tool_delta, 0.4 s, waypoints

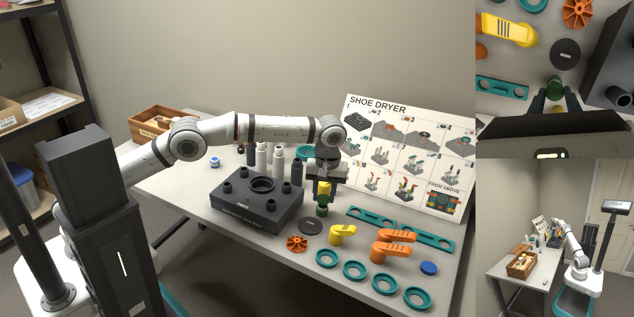R 227 685 810, 1 100 0, -97 1 26, 37. Base. Camera 752, -2 55 83, 100 4 0

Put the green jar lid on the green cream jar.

R500500506500500500488 B500500500
